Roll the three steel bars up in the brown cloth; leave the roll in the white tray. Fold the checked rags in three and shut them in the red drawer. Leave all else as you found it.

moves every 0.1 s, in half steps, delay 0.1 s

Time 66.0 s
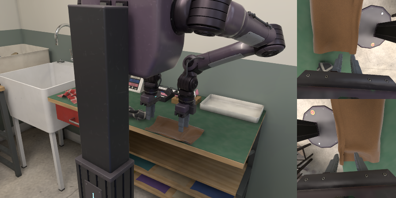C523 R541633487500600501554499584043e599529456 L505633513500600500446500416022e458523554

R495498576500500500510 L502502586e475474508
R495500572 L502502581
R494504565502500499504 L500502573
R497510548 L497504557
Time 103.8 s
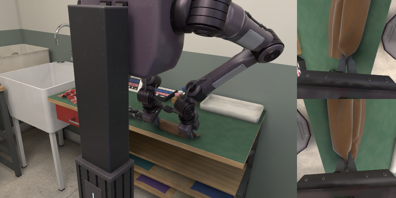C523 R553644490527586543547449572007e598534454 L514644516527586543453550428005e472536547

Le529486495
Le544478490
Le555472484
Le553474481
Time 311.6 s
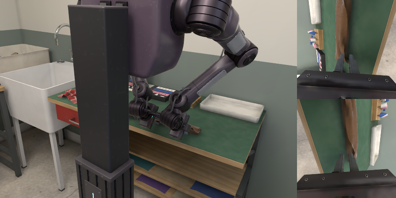C523 R547639493543561566534421551013e583541467 L514639515543561567467579449013e474546540

L496498497
hold
L497500499
hold
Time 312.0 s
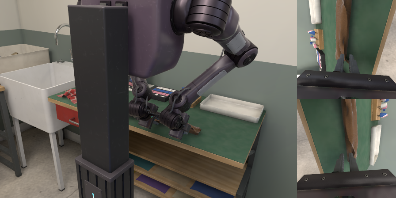C523 R547639493543561566534421551013e583541467 L514639515543561567467579449013e474546540

hold
R500496500496500502503 L502496499496502502503
R498494501494498505509 L504492498491502504509
R498490505489498510500 L506490499486502507500
R498486510483496515518e529462495 L507486501479502508518
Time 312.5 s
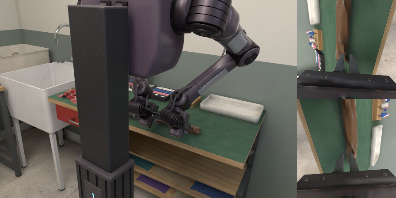C523 R547639493542564565535423553013e585540466 L514639515543564564465577447013e474544542

R498482510480494519500 L512482501474504511500
R496480511478494522508 L512480501470504512508
R497480513476496523500 L513480500470504512500
R498482514478496522507e541468462 L514482502472504511507
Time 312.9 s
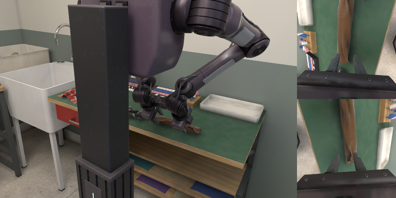C523 R546635496530578555543437565039e592530464 L517635516538578550458563434039e469535548

R499488516478496522500e539480456 L516488505470504512500
R500490518478496522507e532488457 L519492506470504512507e470468517
R503494519478496524500 L520494508470502511500
R502498521478498524506 L516498510470502511507
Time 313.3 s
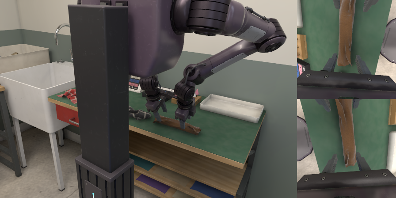C523 R546632500514590541550458576053e601525456 L520632517532590530451543424053e462527553

R503498523478498522500 L520498513470502511500
R502500521478498522505 L519498511470502511505
R501504520479498521500 L516502510472502511500
R502508517481498520500 L514508506474502511500
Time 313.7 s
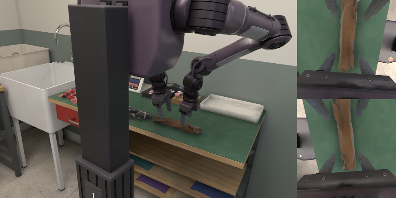C523 R547632505497597525554481582064e602522454 L525632520524597507447519417065e458523554

R499516512486498516500 L513516503479502508500
R499522507490500512500 L508522503485500505500
R499526503493500508500 L503526501490500503500
R498526501497500504503 L499528498496500500503
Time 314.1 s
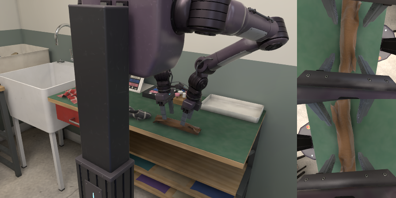C523 R548636508484598513555497584064e601524455 L528636522518598491446502416065e460524554

R497526499 L499526498500500500500e513510496
R499524498 L499524498
R501522497e490508512 L499520498
R501516497e492504511 L499518498
